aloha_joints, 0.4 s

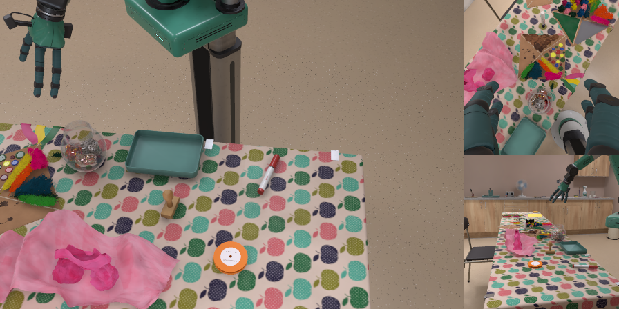R joints -29 18 110 -28 33 151, 537 196 323, 45 -3 -89, -17 -98 -5, 126, tips 18 -74 147, 18 73 147, -18 73 147, -18 -73 147. Torso joints 791. Camera 723 1180 1099, -39 -51 -77, -79 61 -1
[-0.512, 0.312, 1.911, -0.485, 0.568, 2.633, 1.00, 0.018, -0.074, 0.147, 0.018, 0.073, 0.147, -0.018, 0.073, 0.147, -0.018, -0.073, 0.147, 0.791]

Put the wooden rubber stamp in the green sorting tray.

[-0.601, 0.344, 1.976, -0.504, 0.454, 2.568, 0.77, 0.018, -0.058, 0.146, 0.018, 0.054, 0.146, -0.018, 0.054, 0.146, -0.018, -0.054, 0.146, 0.791]
